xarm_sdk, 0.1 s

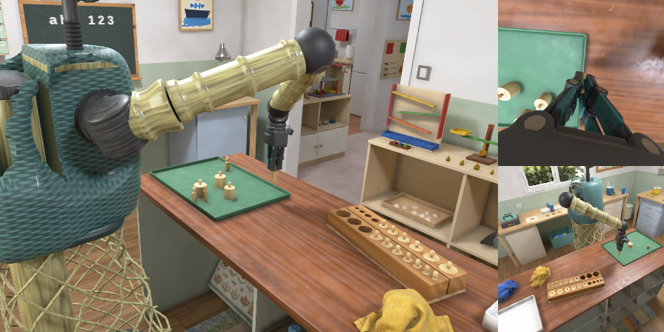R 713 -74 162, -1 0 -100, -21 -98 0, 5. Base. Camera -284 -1191 727, 57 74 -36, 80 -60 3
arm.set_servo_cartesian([712.5, -74.0, 162.2, -179.9, 0.5, -12.1])
arm.set_gripper_position(38)
base.move(0.0, 0.0, 0.0)

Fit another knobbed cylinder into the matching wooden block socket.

arm.set_servo_cartesian([728.4, -124.4, 162.9, -180.2, 0.4, -12.1])
arm.set_gripper_position(0)
